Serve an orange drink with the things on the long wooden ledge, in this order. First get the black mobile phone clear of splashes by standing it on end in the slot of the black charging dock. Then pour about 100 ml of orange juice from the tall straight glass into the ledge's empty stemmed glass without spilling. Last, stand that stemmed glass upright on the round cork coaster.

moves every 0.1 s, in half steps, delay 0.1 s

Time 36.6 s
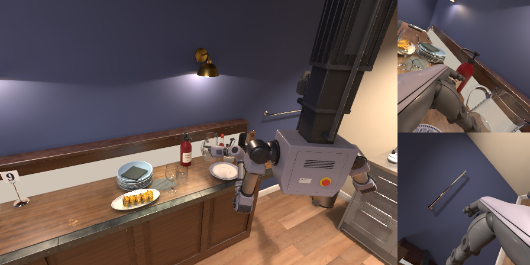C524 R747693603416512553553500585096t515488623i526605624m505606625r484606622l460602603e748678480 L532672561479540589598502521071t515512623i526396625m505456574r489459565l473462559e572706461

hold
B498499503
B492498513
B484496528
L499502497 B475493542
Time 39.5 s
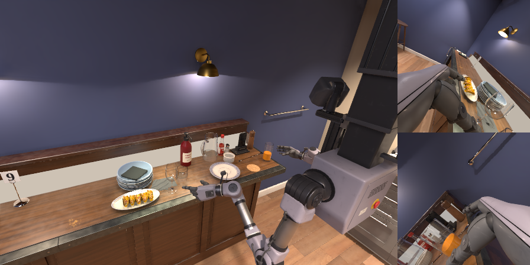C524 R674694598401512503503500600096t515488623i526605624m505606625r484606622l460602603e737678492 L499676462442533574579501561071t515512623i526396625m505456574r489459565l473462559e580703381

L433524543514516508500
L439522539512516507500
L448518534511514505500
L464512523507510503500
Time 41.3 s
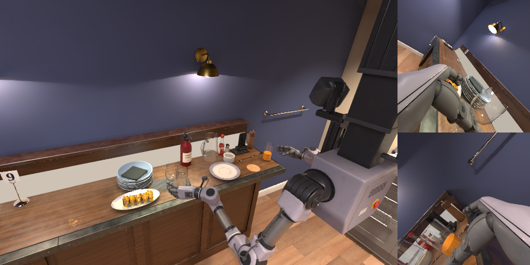C524 R674694598401512503503500600096t515488623i526605624m505606625r484606622l460602603e737678493 L479683475454518587588500547096t515512623i526396625m505397626r485401623l462407607e564697380

R496500500t500503501i500497501m500497500r500497500l501498501 L498500504t500499500i500501500m500501500r500497498l499497498
R489502500t500507501i499493501m500493500r501493500l501495503 L495500511t500494502i500504501m500504500
R476502500t500509501i499491501m500490500r501491500l501493503 L489502521502500501500t500499501i500499500m500501500
R459504499t500510500i499491500m500489500r501490500l501494503 L483502534
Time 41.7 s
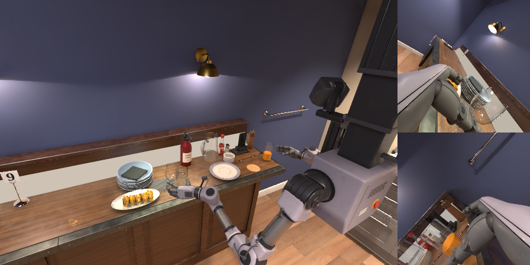C524 R673694598401512503503500600096t515491624i526601626m505603625r484602622l461600604e736679492 L478683476454518587588500547096t515510624i525400626m505396625r484396622l461402605e564697381

R448504499t500510500i499491500m500490500r501490500l501494503 L476504544
R441506500500502500500t500505501i500498500m500499500r501494500l501495502 L474506550
R441504500t500515500i499493500m500496500r500496500l501495502 L474504550
R445504500t500502500i500499500l500501500 L476504544
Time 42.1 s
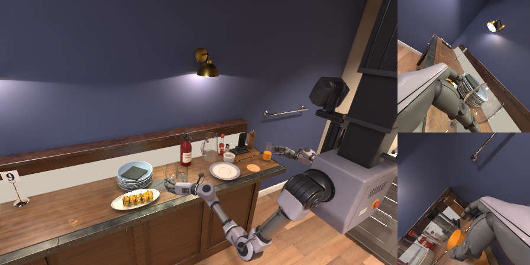C524 R663695598401512504504500600073t515503625i524591626m505591625r485590622l463591608e728683492 L474684485454517587588500547096t515510623i526397625m505396626r484396621l461403606e563697392

R454504501t500500499i500497499m500495500r500498500l500499500 L479504539t500496501i500502500m500503500r500504500l500499500
R462504501t500502500i500497500l501497501 L484502532t500495502i500501500m500501500
R470502500t500499500i500499500m500499500l500499500 L487500525t500486503i500504501m500503500
R478500501l500501500 L490500518t500499500i500497499
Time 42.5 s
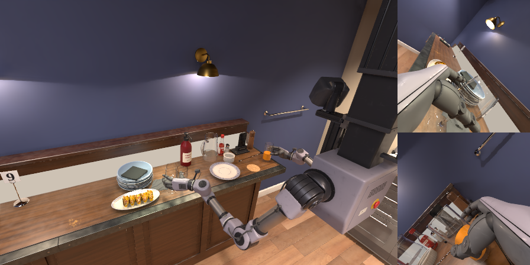C524 R652696598401512504504500600064t515508624i524587625m505587625r486588622l464587610e719686492 L469684494454517587588500547092t515507624i525402627m505397625r484399621l461402605e561696403

R484500502 L494502513t500497501i500497499r500502500l500502501
R491500500 L496500509t500492502i500499500m500502500
R496500500 L496500505t500497501i500497499m500500501
L497500501499500502500t500499500i500497499m500501500r500502500
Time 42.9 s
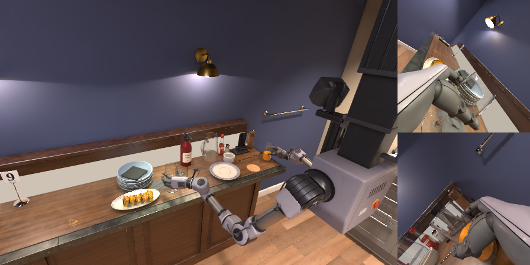C524 R648696599401512504504500600065t515507625i524587626m505587625r486588622l463588610e716687493 L467684497454517587588500547085t515502626i525404627m505399625r485401621l461403606e561694407

Lt500499500i500499500
Lt500496501
Rt500502500i500497500m500496500r500497500l501497500 Lt500495501i500499500m500501500l500501500
Rt500506500i499494500m500493500r501493500l501494500 Lt500494500i500502500m500501500
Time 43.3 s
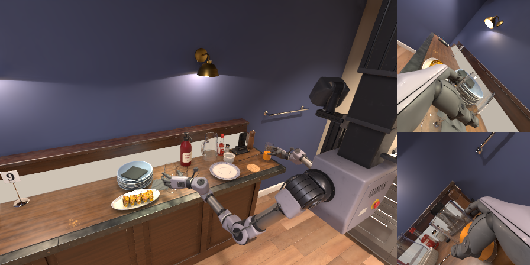C524 R648696599401512504504500600065t515507625i524587626m505587625r486588622l463588609e716687493 L467684498454517587588501547082t515499626i525403627m505400626r485403621l462404606e560694407

Rt500509500i499491500m500490500r501490500l502492500 Lt500494500m500502500
Rt500505500i499494500m500499500r501494500 Lt500493500i500503500
Rt500510499i500497499m500498499r500499500 Lt501489501i500502500m500502500r500501500l500500501
Rt501522497i500492499m500496499r500498500 Lt501487501i500503500m500502500r500502500l500501501
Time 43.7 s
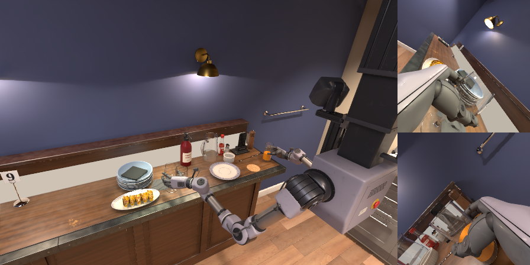C524 R648695599401512504504500600057t515510625i524581626m505582626r486581622l465579610e716687493 L467684498454517587588501547080t515499626i525405627m505402626r485403621l462405606e560694407

Rt502531494i499487498m500493498r500496499 Lt501486500i500503500m500503500
Rm500492499 Lt501485500i500504500
Rt502531493i499483498m500489498 Lt501483500i500505500m500502500
Lt502481500i500507500m500502500r500501500l500501500
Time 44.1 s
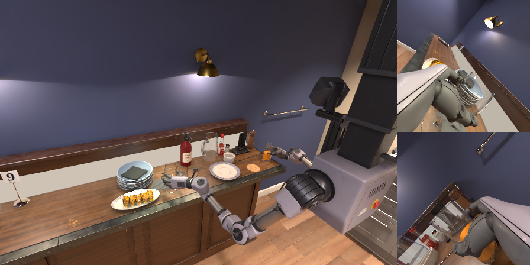C524 R648695599401512504504500600054t515513624i524581625m505582625r486582622l465580610e716687493 L467684498454517587588501547077t515498626i525405627m505405625r485405621l462406607e560694407

Ri499484498 Lt502480500i500508500m500503500
Lt502479500i499508500r500501500l500501500
Lt502477499i499509500m500503500
R500498500 L501500498
